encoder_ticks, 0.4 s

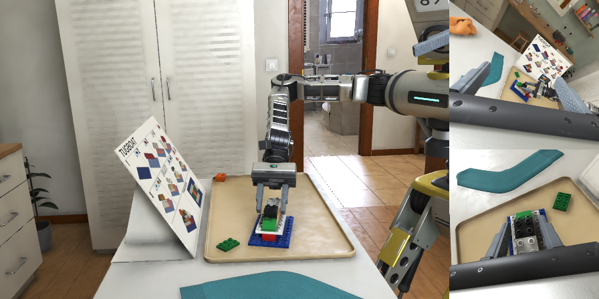R joints 94 44 -116 104 -108 16 18, 523 -64 876, 46 64 -62, 81 -58 0, 47. L joints 31 89 22 139 -83 63 61, 360 232 1216, 84 -41 -36, -25 -87 42, 110. Torso joints 357. Base. Camera 935 713 1263, -35 -90 -26, -93 37 -5
3117,2548,734,3228,824,2232,2248,47,2406,3065,2294,3625,1102,2770,2738,110,357,0,0,2048

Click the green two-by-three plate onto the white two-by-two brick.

3132,2549,733,3233,847,2239,2237,54,2406,3063,2294,3625,1101,2771,2738,110,358,0,0,2048
